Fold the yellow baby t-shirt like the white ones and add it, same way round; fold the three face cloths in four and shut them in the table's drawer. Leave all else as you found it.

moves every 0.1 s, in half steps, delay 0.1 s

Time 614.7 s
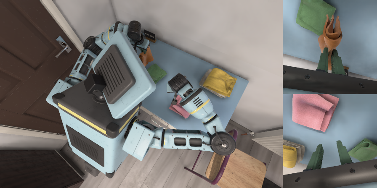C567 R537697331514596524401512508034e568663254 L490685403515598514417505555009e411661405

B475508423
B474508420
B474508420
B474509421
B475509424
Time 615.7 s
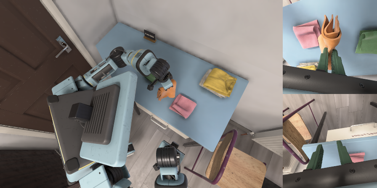C567 R522697249524596513420512559034e508663167 L520685335520598504459504591009e455661378

B489503465
B492502475
B495501486
hold
hold
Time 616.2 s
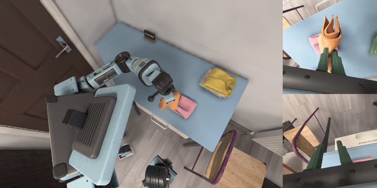C567 R513696233526596510428512568034e490663154 L522685319520598502470504595009e462661369

hold
hold
hold
hold
hold
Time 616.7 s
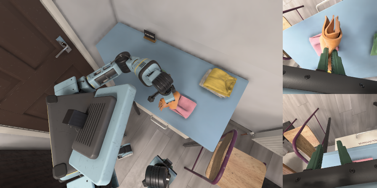C567 R514697234526596510428512568034e490663154 L522685319520598502470505595009e462661369

hold
hold
hold
hold
hold
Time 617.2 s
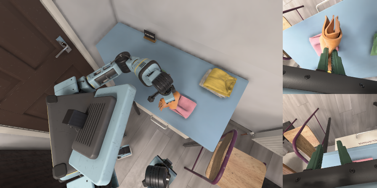C567 R513697234526596510428512568034e490663154 L522685319520598502470505595009e462661369

hold
hold
hold
hold
hold
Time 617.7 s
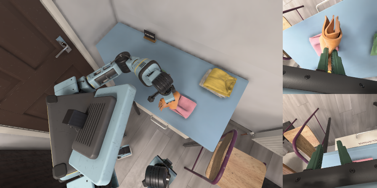C567 R513697234526596510428512568034e490663154 L522685319520598502470505595009e462661369

hold
hold
hold
hold
hold
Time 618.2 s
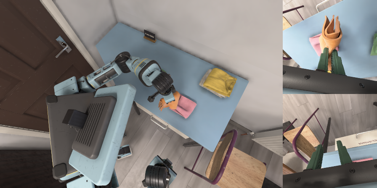C567 R513697234526596510428512568034e490663154 L522685319520598502470505595009e462661369

hold
hold
hold
hold
hold
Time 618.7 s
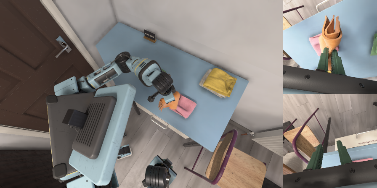C567 R513697234526596510428512568034e490663154 L522685319520598502470505595009e462661369

hold
hold
hold
hold
R501514506504488496500
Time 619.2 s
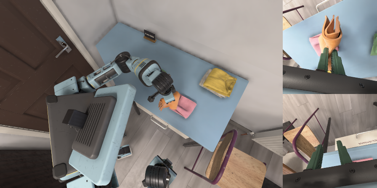C567 R513697234526596510428512568034e490663154 L522685319520598502470505595009e462661369

R503528514507478491500
R503534516509474489500
R504532518509472489500
R502532520509472489500
R500532520507472489500
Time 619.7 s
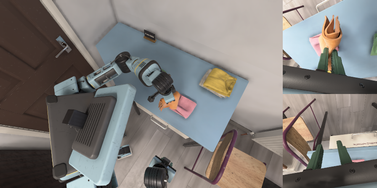C567 R514703237530593520418514555034e487667151 L522685319520598502470505595009e462661369

R500532520507474489500
R500532522509474489500
R500532522509472489500
R498534522509472489500
R498534524509474491500
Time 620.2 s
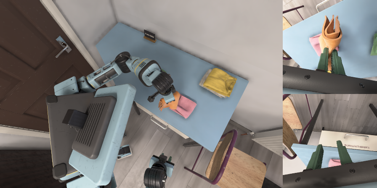C567 R514712243531588535408520533034e484671148 L522685319520598502470505595009e462661369

R498534524509474491500
R498532524509472489500
R496532526509472489500
R496534526507474489500
R496534526507474487500
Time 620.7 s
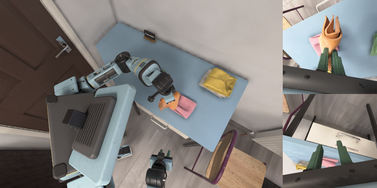C567 R513721249528582550404526511034e482675147 L522685319520598502470505595009e462661369

R496534526507474483500
R498532526504476478500
R498534528504478474500
R497534530504478472500e515514513
R495534531504478474500
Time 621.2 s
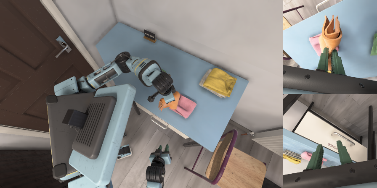C567 R513730257530574560410543491034e484679148 L522685319520598502470504595009e462661369

R495532533504478474500
R495534533504480474500
R495534535504480472500
R493534537504478472500
R491534537504478474500
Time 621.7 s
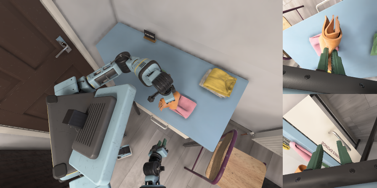C567 R511739266534564569427565476034e489686153 L522685319520598502470504595009e462661369

R491534537504478474500
R489534539504478474500
R490534541504478474500
R490534541504478472500
R488534541504478472500
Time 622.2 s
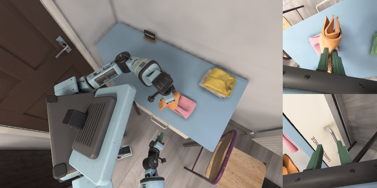C567 R509748277533553578452581466034e493696160 L522685319520598502470504595009e462661369

R487532539504480476500
R492520525503486486500
R497506508
R500500500500500498500
hold
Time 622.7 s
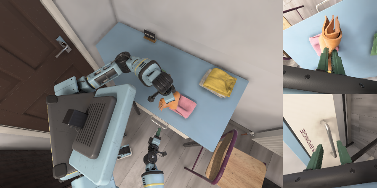C567 R507755284530545584472588462034e493704165 L522685319520598502470504595009e462661369

hold
R503506510500500500497
R506512520e514506523
R508514523
R510514523
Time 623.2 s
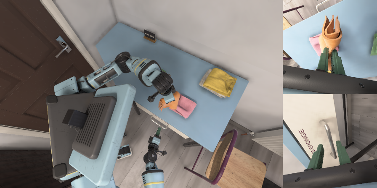C567 R507756286530545584472588463031e495706167 L522685319520598502470504595009e462661369

R508516523
R506514524
R506514524500500500497
R508512521
R505508512
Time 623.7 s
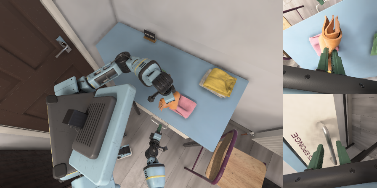C567 R509760293530545584472589463031e497709174 L522685319520598502470504595009e462661369

hold
R500500500
hold
hold
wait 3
R500500500500500500472
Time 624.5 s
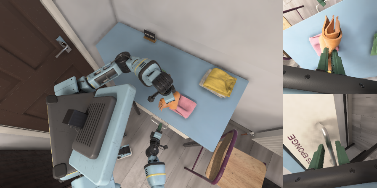C567 R510761294530545584472589463028e498710176 L522685319520598502470505595009e462661369

hold
hold
hold
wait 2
R498502496
R491502487
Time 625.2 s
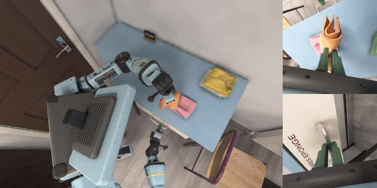C567 R510761294530545584472589463011e498710176 L522685319520598502470505595009e462661369

R482502476
R477502468
R475502466
R477502468498500502500
R477502470
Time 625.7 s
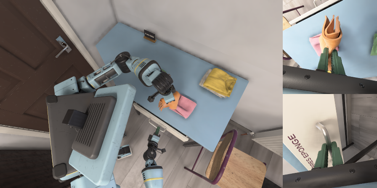C567 R505761288531545584473589463011e494710170 L522685319520598502470505595009e462661369

R477502472
R477502472
R477502472
R477502472
R477502472
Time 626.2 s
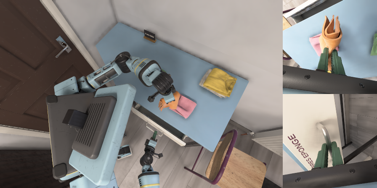C567 R500761281531545584473589463011e489709163 L522685319520598502470505595009e462661369

R477502472
R477502472
R477502472
R477502472
R477502472
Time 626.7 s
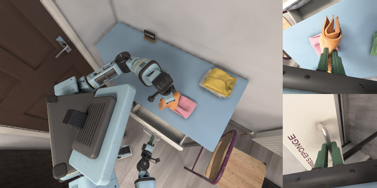C567 R495761274531545584473589463011e484707157 L522685319520598502470505595009e462661369

R477502472
R477502472
R477502472
R477502472
R477504472
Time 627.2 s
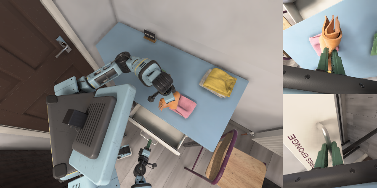C567 R489761266531545584473589463011e478704151 L522685319520598502470505595009e462661369

R477504472
R475504472
R475504472
R477504472
R475504472
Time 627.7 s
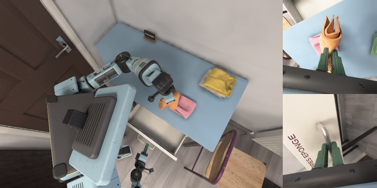C567 R484761259531545584473589463011e473700145 L522685319520598502470505595009e462661369

R475504472
R478504474
R484504483
hold
hold
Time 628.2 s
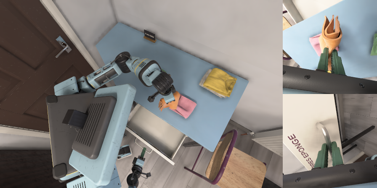C567 R479761253531545584473589463011e469695142 L522685319520598502470505595009e462661369

hold
hold
hold
hold
R493504495
R489504491
